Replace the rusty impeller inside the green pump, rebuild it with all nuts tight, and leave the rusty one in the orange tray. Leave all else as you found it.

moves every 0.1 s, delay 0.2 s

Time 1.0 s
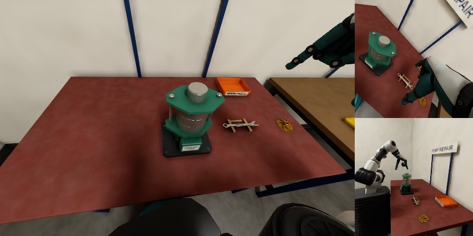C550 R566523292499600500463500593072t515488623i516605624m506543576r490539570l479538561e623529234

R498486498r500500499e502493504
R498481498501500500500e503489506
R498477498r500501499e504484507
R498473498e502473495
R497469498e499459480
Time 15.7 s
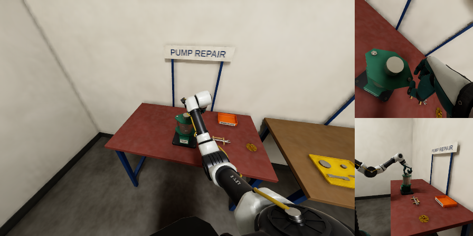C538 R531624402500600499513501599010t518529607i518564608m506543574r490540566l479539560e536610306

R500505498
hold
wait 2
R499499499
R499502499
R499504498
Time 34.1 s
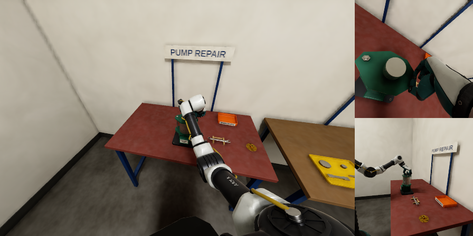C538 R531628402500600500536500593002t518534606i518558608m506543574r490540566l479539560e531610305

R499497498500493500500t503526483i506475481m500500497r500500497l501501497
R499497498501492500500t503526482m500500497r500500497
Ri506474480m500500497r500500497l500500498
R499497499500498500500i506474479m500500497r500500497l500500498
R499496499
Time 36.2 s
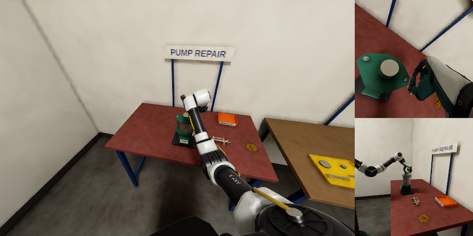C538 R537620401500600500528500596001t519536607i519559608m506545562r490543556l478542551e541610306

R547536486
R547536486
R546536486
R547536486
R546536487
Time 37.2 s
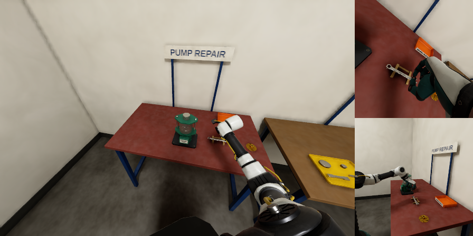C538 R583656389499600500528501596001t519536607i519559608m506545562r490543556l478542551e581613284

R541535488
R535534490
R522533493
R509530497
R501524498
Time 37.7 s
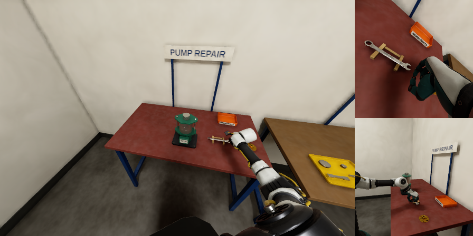C538 R603674384499600500528501596001t519536607i519559608m506545562r490543556l478542551e585612281

R499515499
R499507499
Rt502525481i506474478
hold
hold
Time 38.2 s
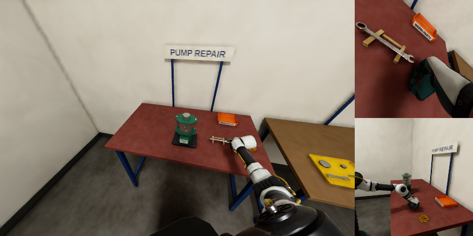C538 R605683383499600500529500596001t519536607i519559608m506545562r490543556l478542551e580614283

hold
hold
hold
R498499500
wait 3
Rt501520487i505479484
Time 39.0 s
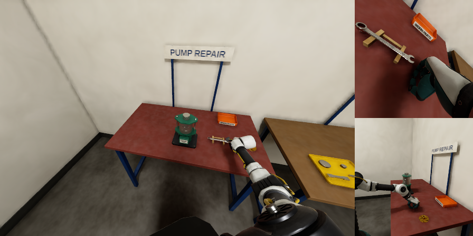C538 R604683384500600500529500596001t519536607i518559608m506545562r490543556l478542551e580615284

Rt500507496i501492496
Rt500499500i500501500
Rt500497500i500503500
Rt501494502i500506500
Rt500494500i500506499m500499505r500498504l500499504
Ri499503499m500498507r500499503l500499503
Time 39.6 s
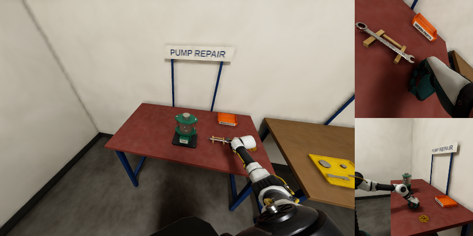C538 R604683384499600500529500596004t518534607i518561608m506545562r490543556l478542551e580615284

Rt499499499m500498508r500498507l501498506
Rm500500506r500500504l500499503
Rm500501505r500500504
Rr500500502l500500502
Rm500500502r500500502
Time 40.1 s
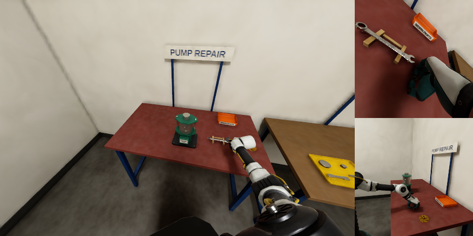C538 R604684384500600500529500596010t518529607i518565608m506543572r490541562l478539556e580615284

hold
Rr500500501l501500502
R499489499r500499501
R498474499
R490460501500499499500r500499501
R476454504500498500500
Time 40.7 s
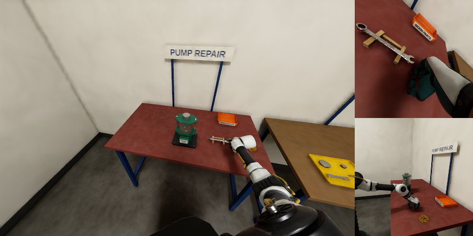C538 R604680384500600500529500596010t518529607i518565608m506543574r490541565l479539559e582614282

R462454508500497500500
R456456510500496500500
R452457511500495500500
R453458511500494500500
R453457511500494501500
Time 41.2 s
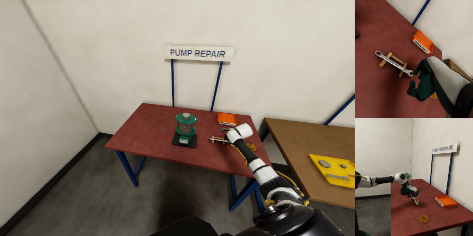C538 R588659387500600500524500597010t518529607i518565608m506543574r490540566l479539560e584612282

R454458511499494500500
R453457511499493500500
R452457511500493500500
R453457510500493500500
R453457510500493500500
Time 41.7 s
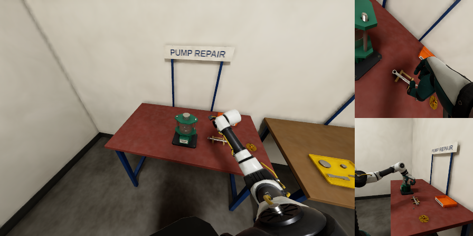C538 R566639393500600500513500599010t518529607i518565608m506543574r490540566l479539560e572614292

R453457510500493500500
R454458510500493500500
R454458510500493500500
R454457510500493500500
R453459510500493500500
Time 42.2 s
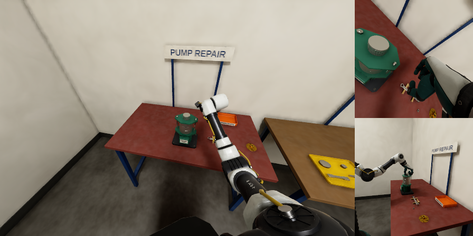C538 R543619399500600500501500600010t518529607i518565608m506543574r490540566l479539560e551610305

R451462511500493500500
R447473512500494500500
R444489512500495500500
R445508511500495500500
R453522510500495500500
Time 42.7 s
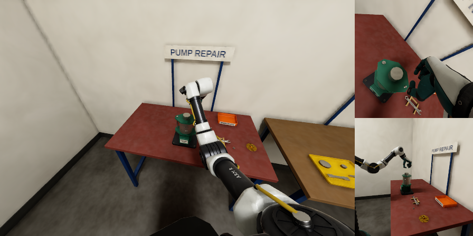C538 R519605405500600500490500600010t518529607i518565608m506543574r490540566l479539560e529599313

R462528508501496500500
R470528506501497501500
R476523504
R483516502501499500500
R488509501
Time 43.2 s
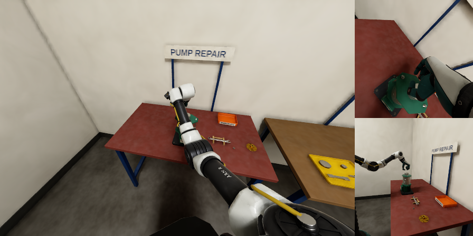C538 R502618409500600500484500599010t518529607i518565608m506543574r490540566l479539560e518598312

hold
R498500499500500500500
hold
R500498498
R500499498
R500507498
R499516498
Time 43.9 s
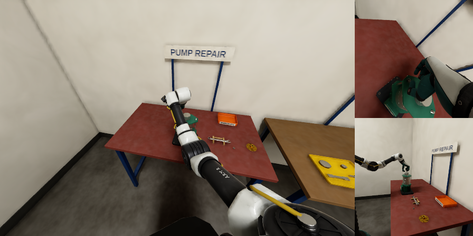C538 R499620410500600500484500599010t518529607i518565608m506543574r490540566l479539560e516598311

R499520498
R500516497
R506508493
R510502489
R504498492
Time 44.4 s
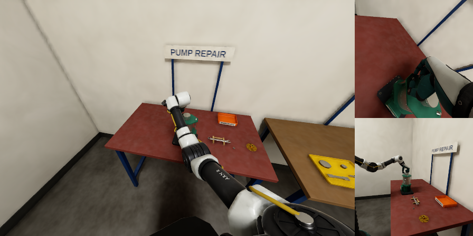C538 R499628409500600500484500599010t518529607i518565608m506543574r490540566l479539560e517601309

R494498495i500499500
R486499495
R483499495i501496499
R486499505
R493498517i501495499
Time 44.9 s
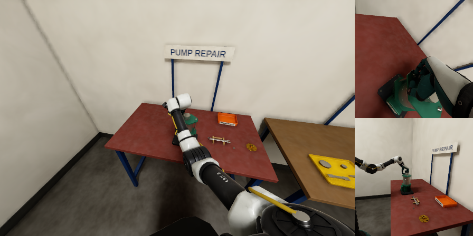C538 R498628407500600500484500599011t518529607i517568609m506543574r490540566l479539560e516603307

R503497517i500499500
R510498508i500501500
R515499502
R516498501t497500500
R515499491
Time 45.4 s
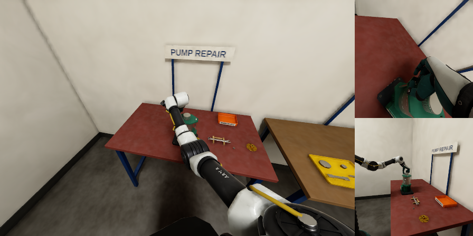C538 R498628412500600500484500599009t521529607i518564608m506543574r490540566l479539560e517597311

R513499480
R506499481t492499499
R492498490t497500499
R484499494t499500500i500499500
R481499495t501500501
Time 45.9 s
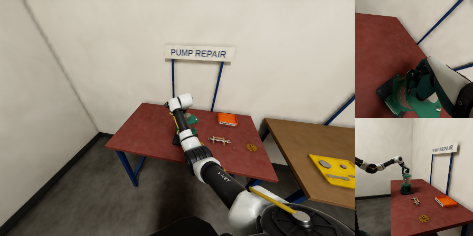C538 R501628408500600501484499599011t517529606i518566608m506543574r490540566l479539560e518603308

R483498505t501500500i500497499
R491498516t501500500
R503497516
R511498507
R516498502
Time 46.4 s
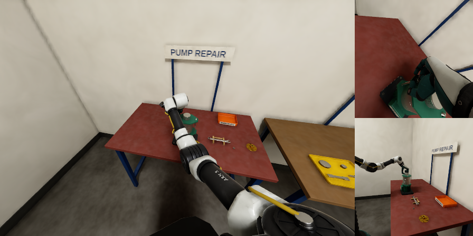C538 R496628411500600500484500599010t517529606i518564608m506543574r490540566l479539560e515597312

R517498500
R515499491t495501500
R512499480
R503500482t492503499
R490498490t498500499
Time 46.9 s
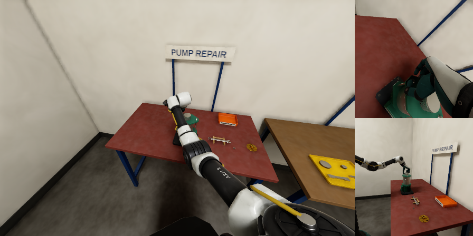C538 R502628411501600500484500599010t520528607i518564607m506543574r490540566l479539560e520602310

R484499494t500499500
R481499495t501499500i500499500
R484499505i500497499
R491499516t501500500
R502497516
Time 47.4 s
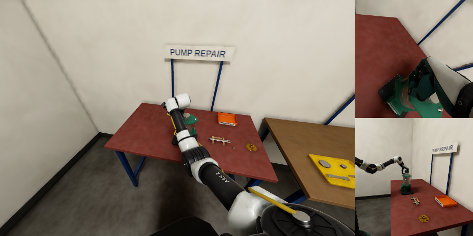C538 R497628407500600500484500599011t517529606i517566608m506543574r490540566l479539560e515602308

R511498507
R515498502
R517498500
R515498490t494500500
R512499480t493501500
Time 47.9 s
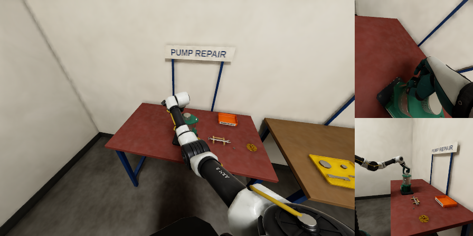C538 R499628412500600500484500599010t523529606i518564608m506543574r490540566l479539560e518597312

R504499482t492502499
R490498491t498501500
R484499494t501500500
R481499495t501500500i500499500
R484499504i500497499
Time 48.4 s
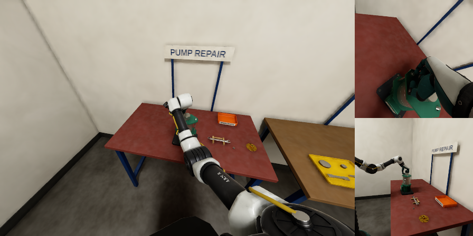C538 R500628407500600500484500599010t516530606i517566608m506543574r490540566l479539560e517603308

R492498516
R503497516i500499500
R511498507
R515499502
R516499501t498500500
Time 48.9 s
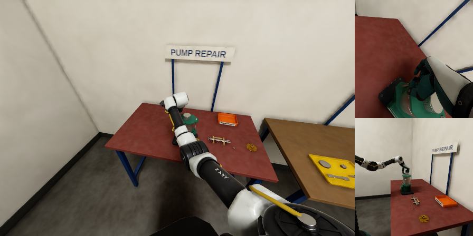C538 R497628412500600500484500599010t518529606i518564608m506543574r490540566l479539560e516597312

R515499491t495500500
R513499481t493500500
R505500482t492501500
R491498490t498500500
R483499494
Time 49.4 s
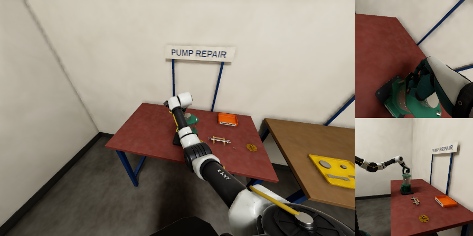C538 R502628408500600500484500599010t518529606i517565608m506543574r490540566l479539560e519603308

R480499495t501500500
R483499505
R492498516i501497498
R503497516i500499499
R511498507
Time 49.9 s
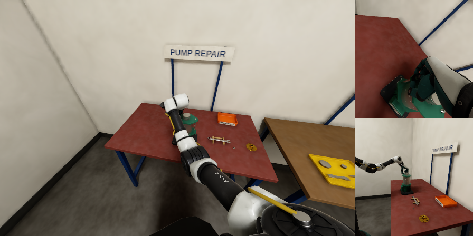C538 R496628409500600500484500599010t517529607i517565608m506543574r490540566l479539560e515599310

R515499502
R517498501
R515498491t495500500
R512499480t493501499
R504499482t492502498
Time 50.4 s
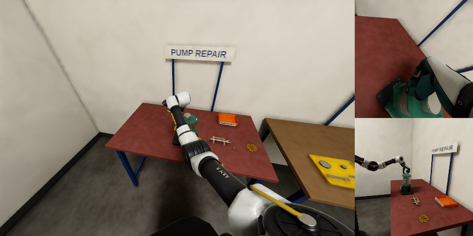C538 R500628412500600500484500599011t525528607i518564607m506543574r490540566l479539560e519599312

R490498490t498501499
R484499494t500500501
R481499494t501500501
R490499499
R502498507i501496499
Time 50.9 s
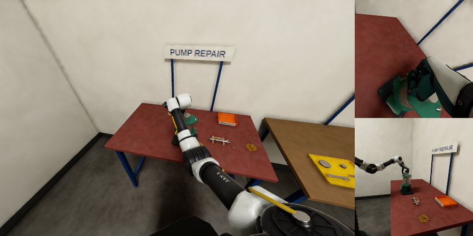C538 R498628407500600500484500599011t517529606i517567608m506543574r490540566l479539560e516603307

R508497509i500499500
hold
hold
hold
hold
